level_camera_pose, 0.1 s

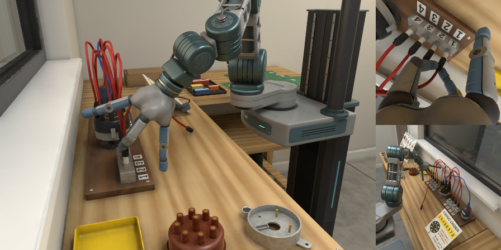R -152 305 689, -62 78 2, -5 -1 -100, 6, tips 0 -13 156, 109 0 151, 0 12 156, -109 0 151. Base. Camera 1283, -1 36 93, 100 2 0
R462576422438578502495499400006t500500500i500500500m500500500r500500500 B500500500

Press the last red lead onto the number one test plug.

R462577422438578502496499400000t500515491m500478484
